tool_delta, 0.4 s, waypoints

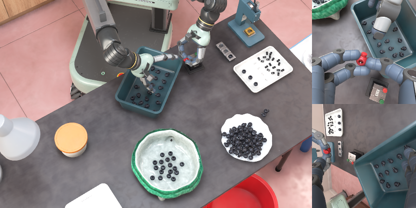R 40 1523 977, 65 74 19, -58 64 -50, 126, tips 0 -75 146, 12 74 147, -12 74 147. L 125 1515 1025, -37 83 -41, -67 6 74, 0, tips 0 10 129, 12 -13 132, -12 3 126. Camera 2423, 1 87 49, 100 -1 0

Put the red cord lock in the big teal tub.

R500500500 L443427561502465455500t500487493i500523483m500505496
